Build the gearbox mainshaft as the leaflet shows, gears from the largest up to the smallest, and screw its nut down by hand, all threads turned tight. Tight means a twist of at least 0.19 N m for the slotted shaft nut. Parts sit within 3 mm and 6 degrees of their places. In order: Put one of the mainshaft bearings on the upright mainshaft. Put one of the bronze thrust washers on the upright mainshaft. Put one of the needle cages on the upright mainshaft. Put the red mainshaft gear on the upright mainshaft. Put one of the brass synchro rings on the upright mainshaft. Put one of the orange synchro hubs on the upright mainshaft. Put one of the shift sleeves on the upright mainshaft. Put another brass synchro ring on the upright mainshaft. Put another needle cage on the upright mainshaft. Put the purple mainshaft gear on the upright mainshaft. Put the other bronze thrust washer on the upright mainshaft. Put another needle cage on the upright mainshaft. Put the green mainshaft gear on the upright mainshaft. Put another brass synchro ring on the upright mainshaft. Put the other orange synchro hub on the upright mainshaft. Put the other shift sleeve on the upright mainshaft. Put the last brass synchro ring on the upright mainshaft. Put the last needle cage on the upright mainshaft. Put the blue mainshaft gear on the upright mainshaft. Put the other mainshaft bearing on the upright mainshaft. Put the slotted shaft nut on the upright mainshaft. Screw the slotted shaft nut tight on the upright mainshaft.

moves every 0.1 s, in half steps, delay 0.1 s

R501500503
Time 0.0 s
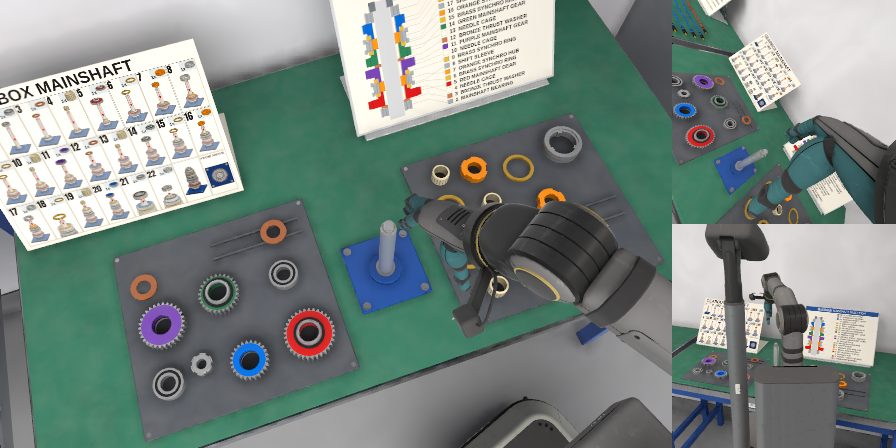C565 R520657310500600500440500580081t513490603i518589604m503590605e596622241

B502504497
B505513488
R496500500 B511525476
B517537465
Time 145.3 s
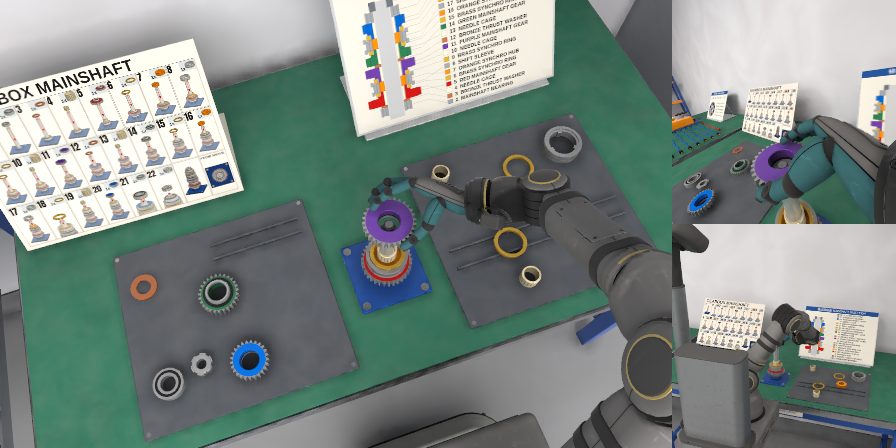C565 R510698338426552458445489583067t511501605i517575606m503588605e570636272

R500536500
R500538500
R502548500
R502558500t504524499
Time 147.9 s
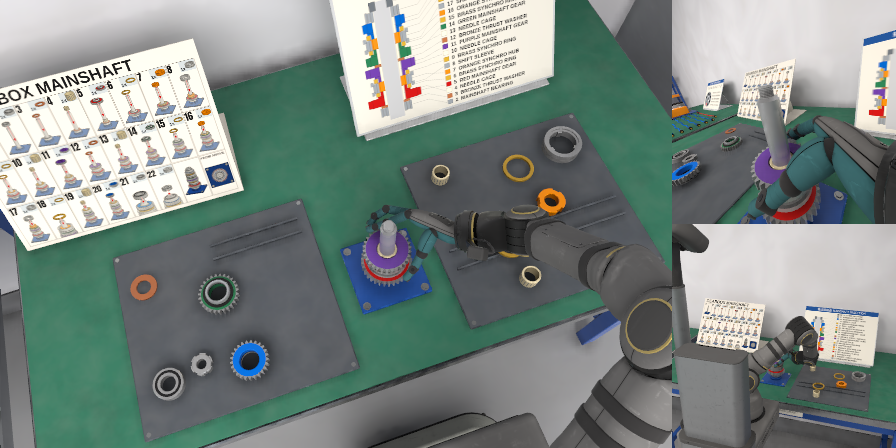C565 R510723337426553458445489583081t513487602i517589604m503597601e577649283

Ri500504498
Ri500504498
Rm500499501
hold
R502496502
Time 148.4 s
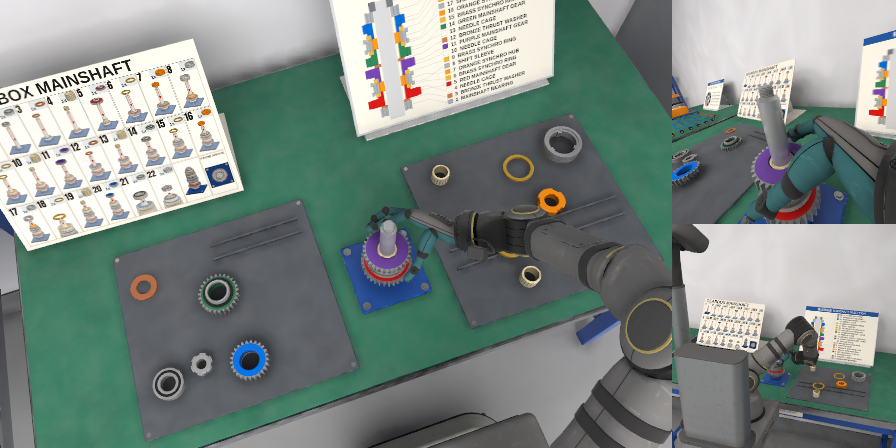C565 R510723337426553458445489583081t513486602i518589604m503593603e577649283

R504474502
R506446504t500502501i500496501m500497501
R508416504t500508503i500490501m500492502
R506394506502502498500t500512503i500490501m500488502
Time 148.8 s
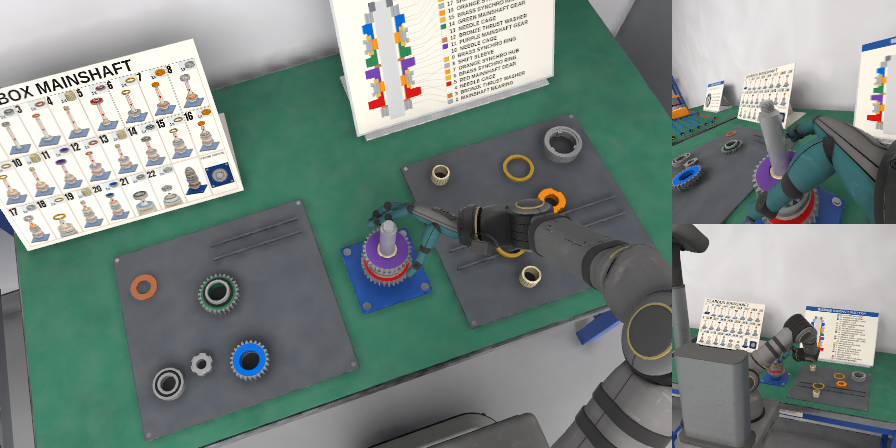C565 R511717338426553458445489583081t513487602i518586605m503592604e577647281

R496382506502502494500t500511502i500495500m500489501
R474382505500502492500i500498499m500495500
R438408501500502492500t500505500m500495500
R402438499500502492500i500498500m500499500
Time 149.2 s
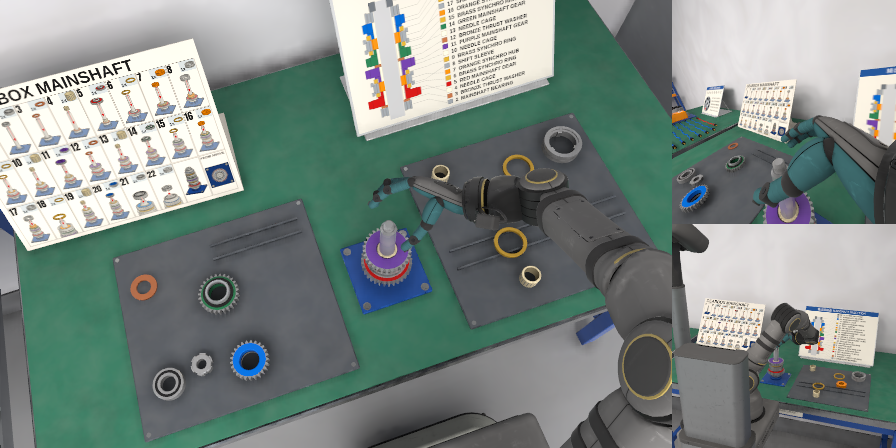C565 R509696339428556459446491583068t513499605i517578606m503581605e569635272

R380468498502502492500t500512501i500493501m500495500
R372486498502504492500t500502500i500499500m500499500
R370496496502504492500t500499500i500502500m500499500
R368502496502504490500
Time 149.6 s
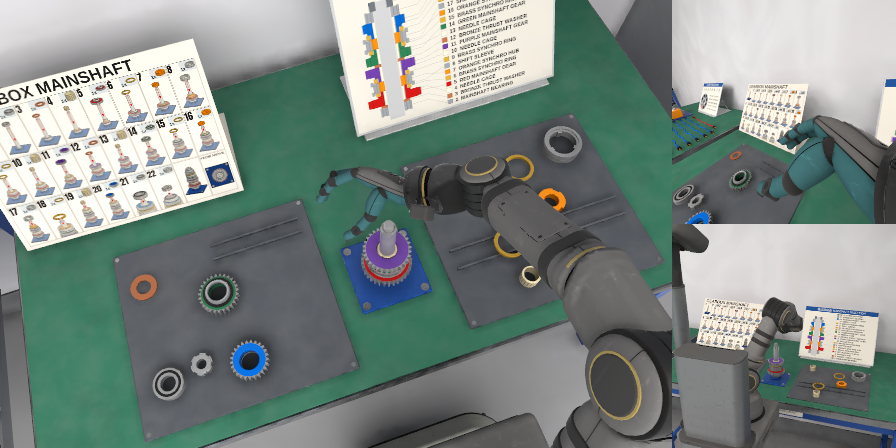C565 R488690338431560461447493584058t513506605i517574606m503577605e560631270

R368508496502504490500
R370520496504504490500
R376536496504506490500
R382552496503506488500
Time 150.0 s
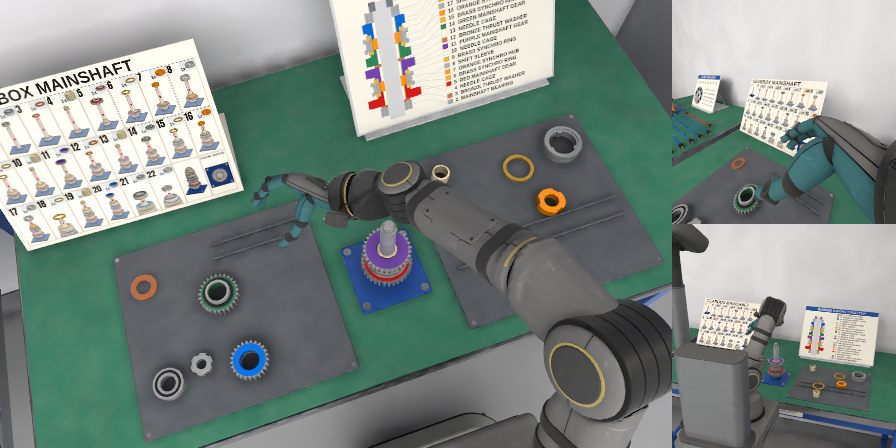C565 R464693338434565463448495585063t513502605i518578606m503578605e553632275

R390568499503506488500
R394578499502504490500
R398584497504504490500
R400586497504504490500
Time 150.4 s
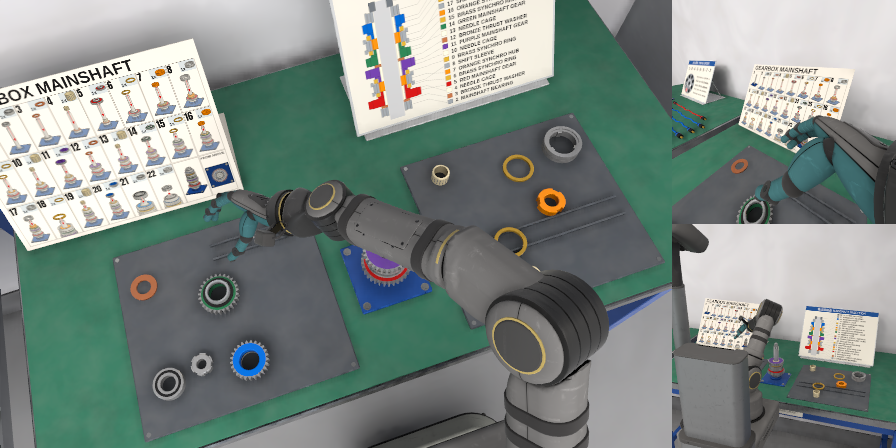C565 R444705337438570465449498586064t513502605i518578606m503578605e542639284

R400588497504504490500
R400588497502504490500
R400588497502504492500
R404584497502504492500
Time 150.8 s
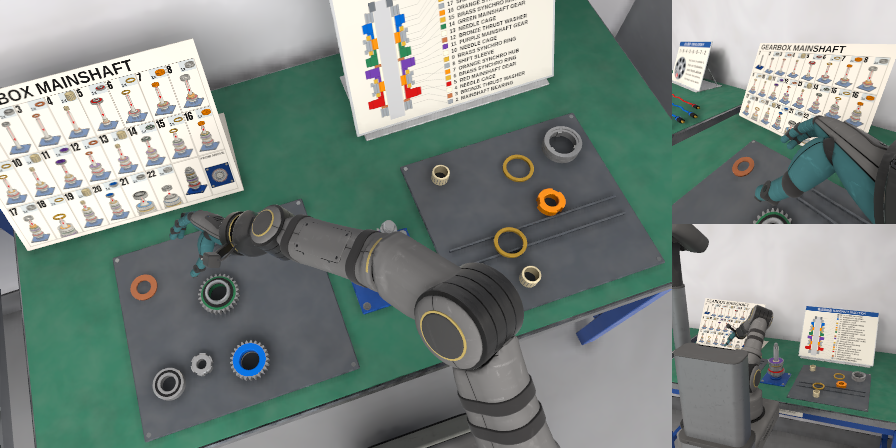C565 R425720336441574467451499587064t513502605i518578606m503578605e526649289

R416576498
R432562499502502496500
R458540500
R482520501502502498500
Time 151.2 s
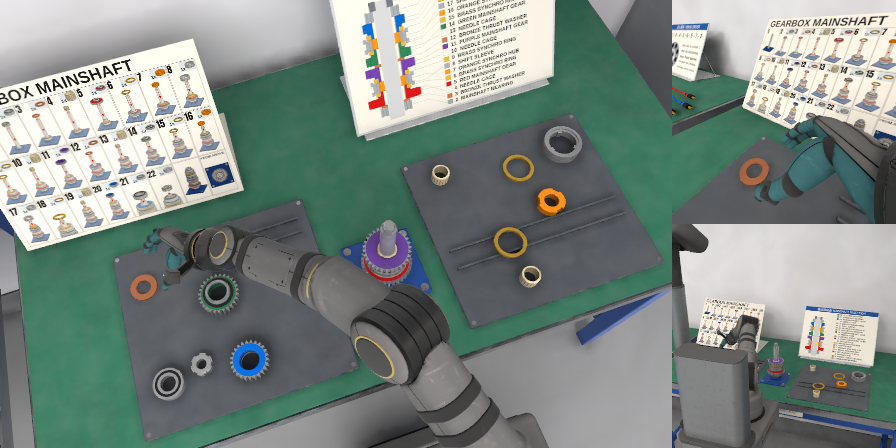C565 R410733336443576468452501588064t513502605i518578606m503578605e509662288

hold
hold
hold
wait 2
R504498500
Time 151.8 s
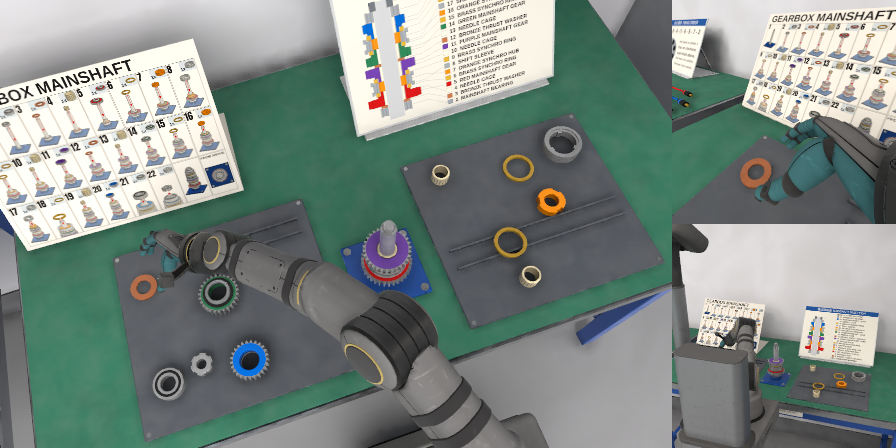C565 R409734336444577469452500588064t513502605i518578606m503578605e506664287

hold
R504498502
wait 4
Rt500498500i500502500m500495499
Rt500495500i498505500m500481493
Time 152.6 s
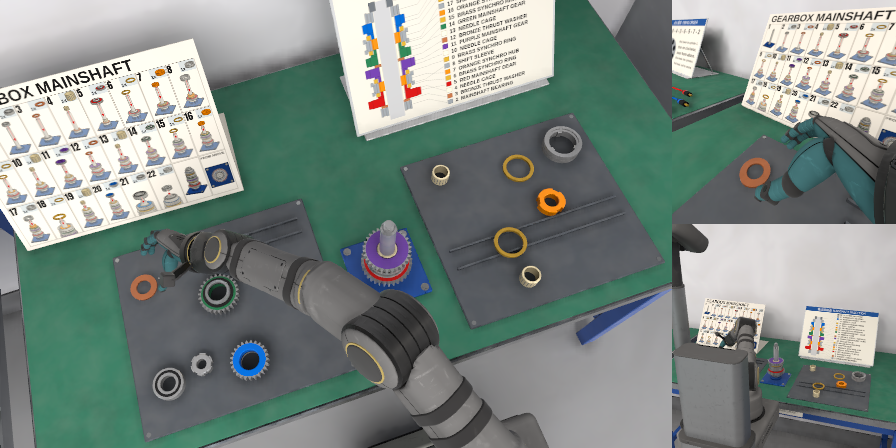C565 R409734336444577469453500588064t513502605i518578606m503578605e507664287

Rt500491499i496509499m501463475
Rt500490498i496509498m502465462
hold
hold
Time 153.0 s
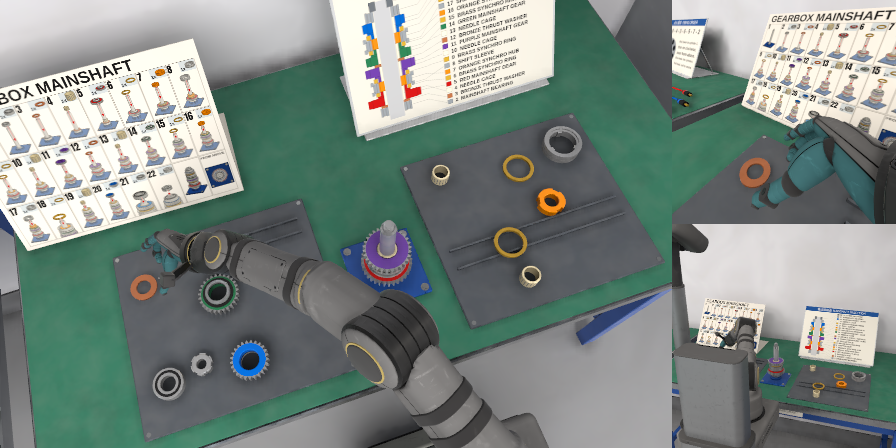C565 R409734336444577469453500588058t513494604i514587605m504543583e507664287

Rm500498494
Rm500500495
hold
hold
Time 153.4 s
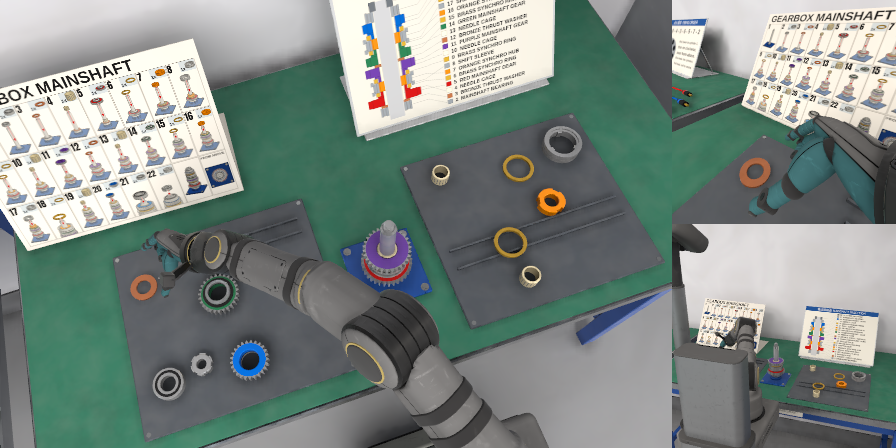C565 R409734336444577469453500588059t513490603i513587605m505536565e507664287

R496506498t500508501i499495501
R490514496t500513497i499489495
R484520493t500517489i499488491
R480522491t500512488i500491489
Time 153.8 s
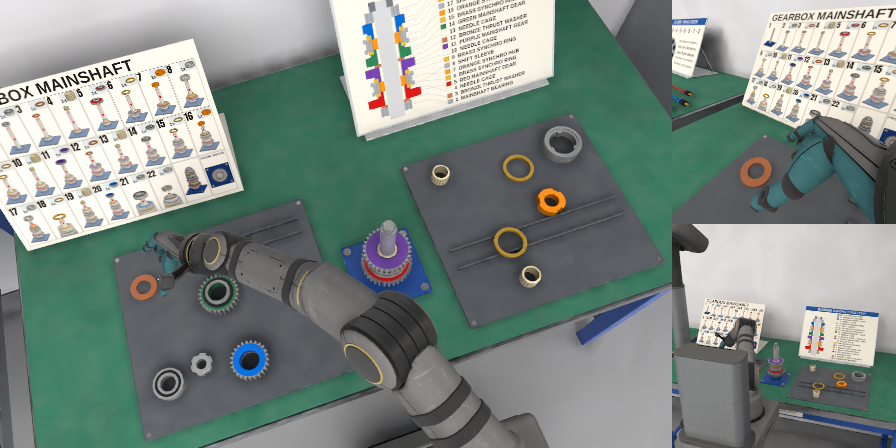C565 R408736336444577469453500588050t513496603i512581606m505537562e506665287

R479526489t500506494i500496494
R477526489t500505500i501494499m500500499
R479528489t500500498i500498496m500500501
R480524491t500504499i501496499m500500499
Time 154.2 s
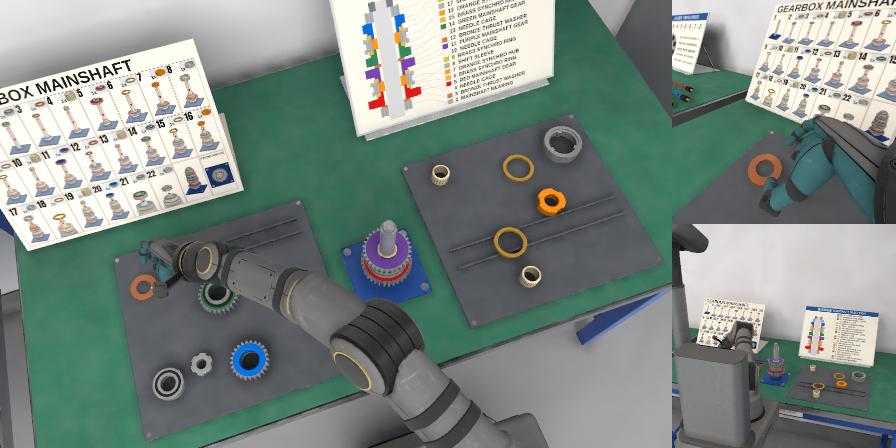C565 R404740334444577469452500588033t513509594i513571596m505537562e502670286

R484522491t501510497i501491498m500500497
R486520493t500499499i500502499m500499500
R490516496t500502499i500499499m500499500
R492512496t500496498i500504497m500500502
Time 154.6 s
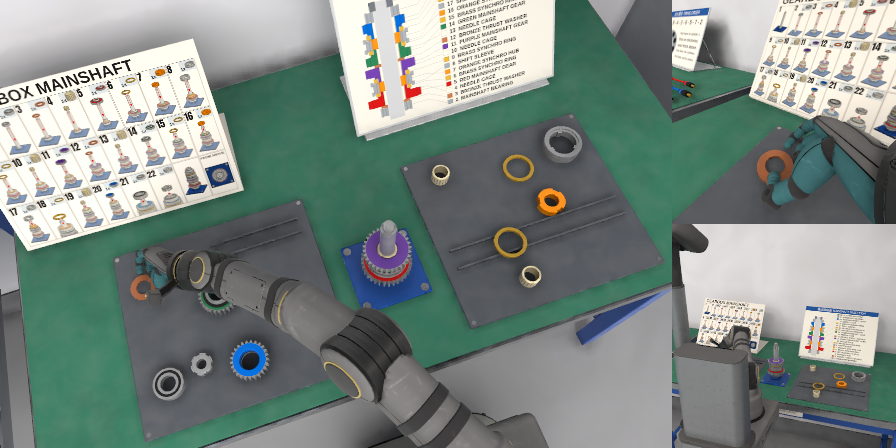C565 R401745332444577469452500588023t513515592i514564594m505537560e499675285

R494508496t500496499i500503498
R496506498
Ri499503500
R500500500
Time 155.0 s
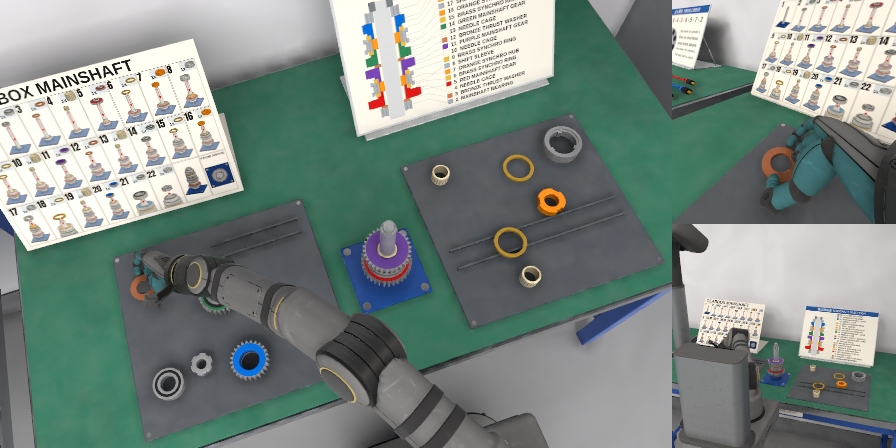C565 R399747332444577469452500588030t513510591i513569592m505537562e498678284

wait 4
R502500500
R502504500
R502506500
R502506500
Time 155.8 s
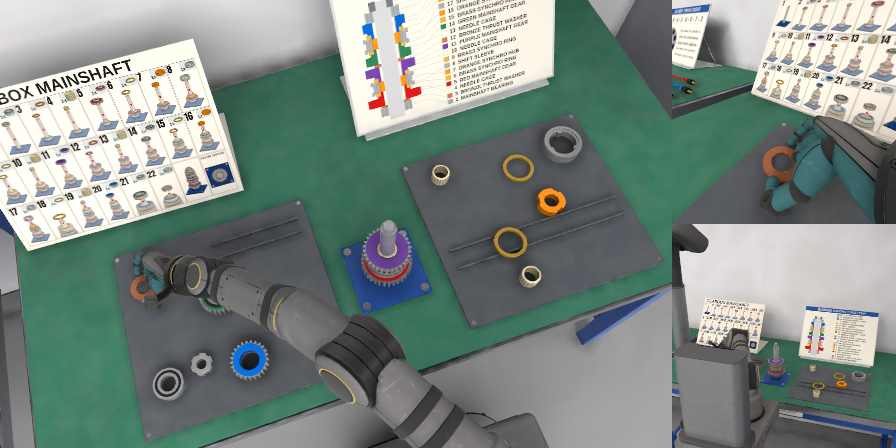C565 R399748332444577469452500588032t513509591i513570592m505537562e498678284

R502504500
R502506500
R502498500
hold
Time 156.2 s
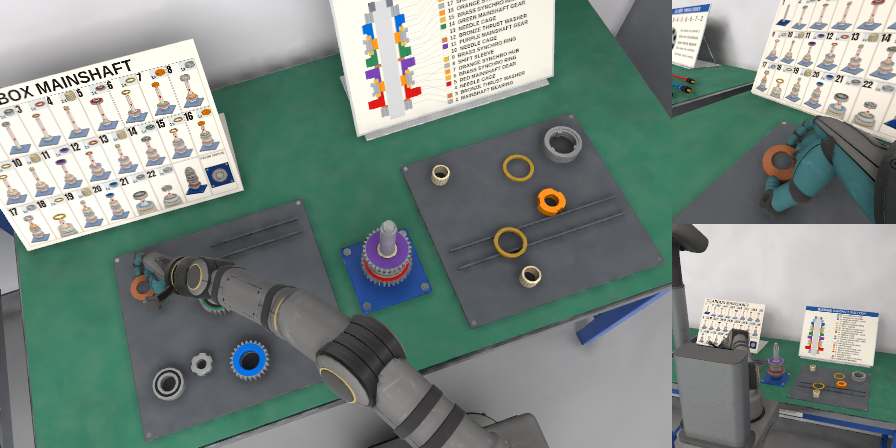C565 R399748332443577470453500588032t513509591i513570592m505537562e498679285

hold
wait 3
Rt500505500i501495500
hold
hold
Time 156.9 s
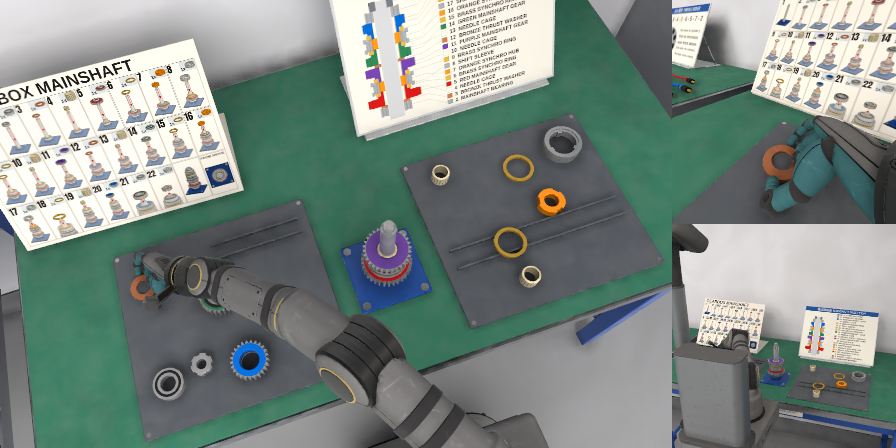C565 R399748332444577469453500588031t513509591i513570592m505537562e498678284

Rt500499500i500499499
Rt499500500i500497499m500500499
Rt500501500i500496499m500500497
hold
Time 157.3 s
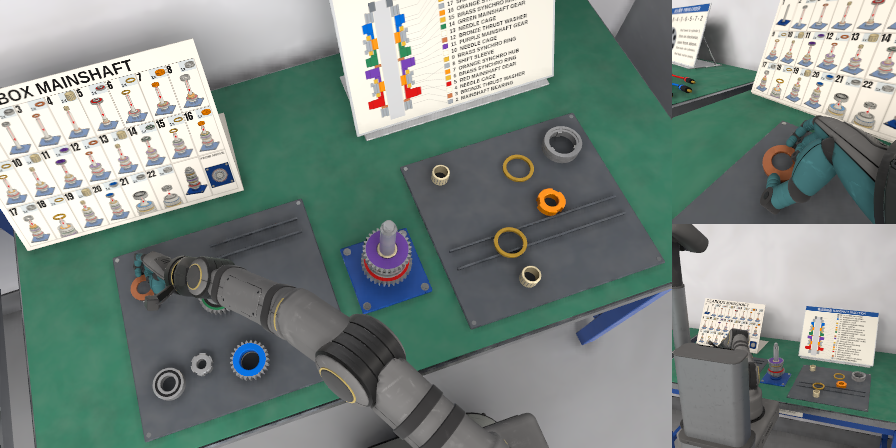C565 R399748332444577469453500588027t513511591i513566591m505537562e498678284

Rt500505499i500495499m500500497
Ri501494499m500500497
hold
Rm500500497
hold
R504490502m500500498
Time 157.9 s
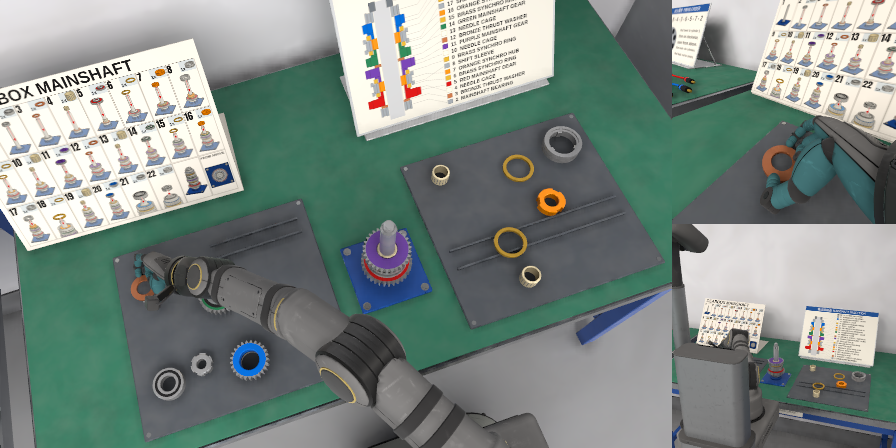C565 R399748332444577469453500588027t513511591i514566591m505537556e498678284

R508476502m500500498
R520458503
R538448504
R564442505m500501498
